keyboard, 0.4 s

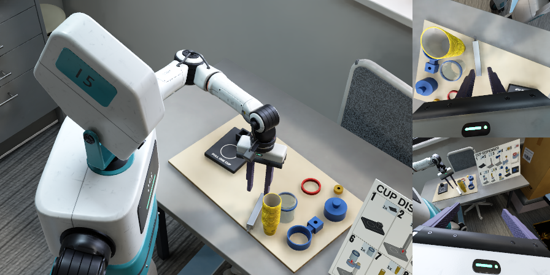R -83 1227 669, 56 63 54, 46 31 -84, 128. L 113 1509 1229, -3 100 -8, -94 0 35, 38. Base. Camera 1590, -2 73 69, 100 2 0

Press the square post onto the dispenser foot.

L> d1 f2 s1
